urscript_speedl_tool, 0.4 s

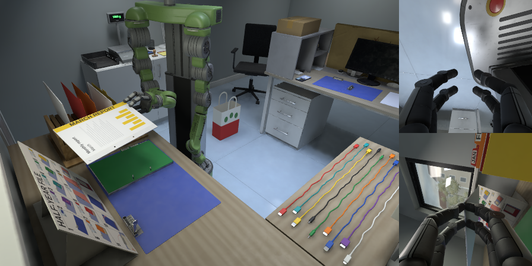R -295 474 935, -57 -28 -78, -33 94 -10, 0, tips 18 -7 146, 18 6 145, -18 6 145, -18 -6 146. L 34 1172 1344, 26 94 24, -71 2 70, 29, tips 18 23 146, 18 -22 147, -18 -22 147, -18 22 147. Base. Camera 1576, 1 55 84, 100 -1 0

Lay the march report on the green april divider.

speedl(in_tool([-0.078, 0.157, -0.163, -0.45, 0.31, 0.21]), a=5) # right
rq_move(255) # right
set_thumb([0.000, 0.000, 0.000]) # right
set_index([0.000, 0.000, 0.000]) # right
set_middle([0.000, 0.000, 0.000]) # right
set_ring([0.000, 0.000, 0.000]) # right
speedl(in_tool([0.000, 0.000, 0.000, 0.00, 0.00, 0.00]), a=5) # left
rq_move(196) # left
set_thumb([0.000, 0.000, 0.000]) # left
set_index([0.000, 0.000, 0.000]) # left
set_middle([0.000, 0.000, 0.000]) # left
set_ring([0.000, 0.000, 0.000]) # left
set_base([0.000, 0.000, 0.000])
